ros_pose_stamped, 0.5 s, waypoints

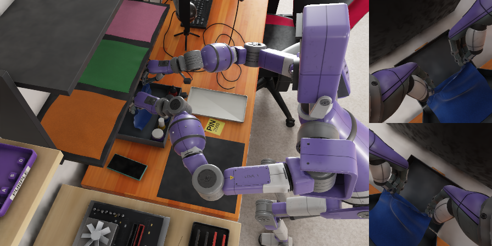R 730 -159 133, 52 12 -85, 84 15 53, 0, tips 16 53 119, 23 55 126, 3 54 125, -13 49 122. L 730 -33 124, 52 -11 -85, -84 13 -53, 0, tips 16 -48 122, 23 -57 125, 3 -54 124, -13 -51 122. Base. Camera 363 683 1128, 14 -56 -82, -97 -23 -1
right_pose: {position: {x: 0.7300, y: -0.1586, z: 0.1334}, orientation: {x: 0.614, y: 0.739, z: 0.221, w: 0.165}}
right_gripper: {position: 0.0000}
right_thumb: {thumb_x: 0.0157, thumb_y: 0.0526, thumb_z: 0.1192}
right_index: {index_x: 0.0226, index_y: 0.0550, index_z: 0.1255}
right_middle: {middle_x: 0.0028, middle_y: 0.0538, middle_z: 0.1250}
right_ring: {ring_x: -0.0126, ring_y: 0.0492, ring_z: 0.1220}
left_pose: {position: {x: 0.7301, y: -0.0325, z: 0.1240}, orientation: {x: -0.621, y: 0.734, z: -0.218, w: 0.170}}
left_gripper: {position: 0.0000}
left_thumb: {thumb_x: 0.0155, thumb_y: -0.0478, thumb_z: 0.1215}
left_index: {index_x: 0.0228, index_y: -0.0569, index_z: 0.1253}
left_middle: {middle_x: 0.0032, middle_y: -0.0542, middle_z: 0.1240}
left_ring: {ring_x: -0.0127, ring_y: -0.0506, ring_z: 0.1216}
base: {forward: 0.0000, left: 0.0000, turn_left: 0.000}

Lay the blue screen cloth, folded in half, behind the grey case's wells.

right_pose: {position: {x: 0.7755, y: -0.1585, z: 0.0932}, orientation: {x: 0.626, y: 0.752, z: 0.168, w: 0.123}}
right_thumb: {thumb_x: 0.0195, thumb_y: 0.0746, thumb_z: 0.1053}
right_index: {index_x: 0.0197, index_y: 0.0332, index_z: 0.1151}
right_middle: {middle_x: 0.0045, middle_y: 0.0432, middle_z: 0.1193}
right_ring: {ring_x: -0.0126, ring_y: 0.0491, ring_z: 0.1220}
left_pose: {position: {x: 0.7768, y: -0.0326, z: 0.0841}, orientation: {x: -0.635, y: 0.743, z: -0.168, w: 0.126}}
left_thumb: {thumb_x: 0.0199, thumb_y: -0.0749, thumb_z: 0.1050}
left_index: {index_x: 0.0198, index_y: -0.0362, index_z: 0.1156}
left_middle: {middle_x: 0.0047, middle_y: -0.0451, middle_z: 0.1196}
left_ring: {ring_x: -0.0127, ring_y: -0.0506, ring_z: 0.1217}
base: {forward: 0.0000, left: 0.0001, turn_left: 0.000}
